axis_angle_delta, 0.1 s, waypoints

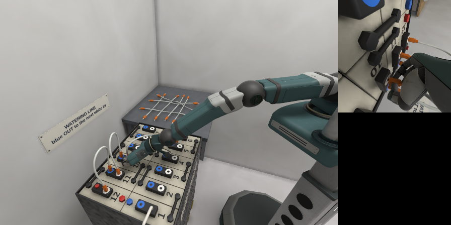R 309 798 894, 71 44 -55, -55 83 -6, 1, tips 14 35 106, 18 57 109, 6 45 62. Base. Camera -252 784 1479, 79 -28 -54, -34 -94 -1

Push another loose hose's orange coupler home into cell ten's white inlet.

position: 0.1 0.2 0.0; rotation: -0.98 0.05 0.20 0.5; gripper: 0.0; thumb: 0.7 2.3 -1.6; index: 0.6 -2.5 -2.1; middle: 0.0 0.0 -0.1
base: -0.1 0.0 0.0
